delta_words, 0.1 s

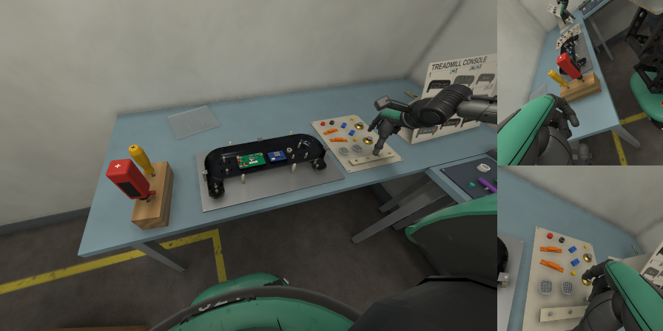R 418 396 427, 0 100 0, 26 0 97, 70, tips 15 -11 123, 15 103 125, 6 44 74, -10 40 66, -21 39 60. L -522 293 96, 0 100 -1, -87 0 -49, 16, tips 17 -25 107, 17 -68 108, 6 -43 74, -10 -41 66, -21 -39 59. Base. Head -15 47. Camera 516, 2 79 62, 100 -2 0

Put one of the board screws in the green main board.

R down 9 close 18t500513501i500485497m501500500r500500500l500500500 L right 0 close 1t500500500i500500500m500500500r500500500l500500500 B500500500
